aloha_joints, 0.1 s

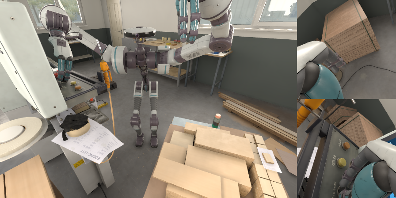R joints 17 132 34 109 112 -50 -1, 709 -286 1231, 20 -26 -95, 79 62 0, 6, tips 21 44 152, 30 68 154, 6 72 154. L joints 155 41 -74 81 -96 102 -141, 761 236 1409, 0 0 -100, -100 0 0, 119, tips 21 14 152, 30 -130 154, 6 -130 154. Torso joints 330. Base. Camera 1265 162 1461, -85 -8 -52, -8 100 -3
[2.714, 0.716, -1.286, 1.412, -1.676, 1.780, -2.467, 1.00, 0.021, 0.014, 0.152, 0.030, -0.130, 0.154, 0.006, -0.130, 0.154, 0.299, 2.295, 0.599, 1.895, 1.963, -0.875, -0.016, 0.05, 0.021, 0.044, 0.152, 0.030, 0.068, 0.154, 0.006, 0.072, 0.154, 0.330, 0.000, 0.000, 0.000]

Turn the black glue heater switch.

[2.714, 0.714, -1.287, 1.410, -1.677, 1.780, -2.467, 1.00, 0.021, 0.014, 0.152, 0.030, -0.130, 0.154, 0.006, -0.130, 0.154, 0.322, 2.359, 0.559, 1.912, 1.877, -0.890, 0.220, 0.00, 0.024, 0.055, 0.150, 0.029, 0.062, 0.152, 0.006, 0.068, 0.152, 0.330, 0.000, 0.000, 0.000]
